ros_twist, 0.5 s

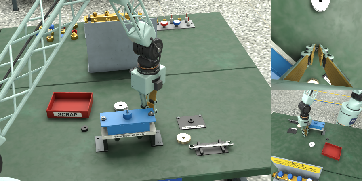R 126 -771 23, 0 0 -100, 5 -100 0, 15. Base. Camera -879 233 1137, 60 -56 -57, -69 -72 -3

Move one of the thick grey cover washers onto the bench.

twist: {linear: {x: 0.000, y: 0.000, z: 0.018}, angular: {x: 0.00, y: 0.00, z: 0.00}}
gripper: {position: 0.023}
cmd_vel: {linear: {x: 0.000, y: 0.000}, angular: {z: 0.000}}
